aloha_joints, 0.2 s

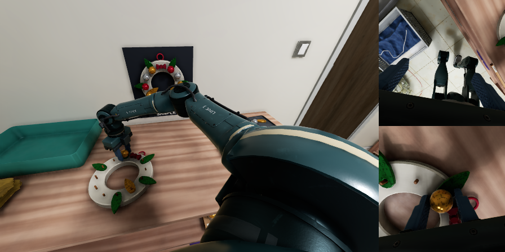R joints 91 27 -110 61 -80 73 10, 590 -213 46, 1 0 -100, 39 -92 0, 43. L joints 140 49 -108 110 -54 98 -121, 362 206 347, 0 0 -100, 0 -100 0, 110. Torso joints 341. Base. Head -50 35. Camera 86 -67 506, 53 -63 -57, -77 -64 0
[2.437, 0.856, -1.889, 1.926, -0.934, 1.719, -2.113, 1.00, 1.594, 0.468, -1.924, 1.072, -1.389, 1.276, 0.177, 0.39, 0.341, 0.000, 0.000, 0.000, -0.874, 0.612]

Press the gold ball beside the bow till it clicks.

[2.438, 0.857, -1.889, 1.929, -0.934, 1.718, -2.112, 1.00, 1.626, 0.479, -1.916, 1.093, -1.381, 1.306, 0.184, 0.39, 0.342, 0.000, 0.000, 0.000, -0.874, 0.612]
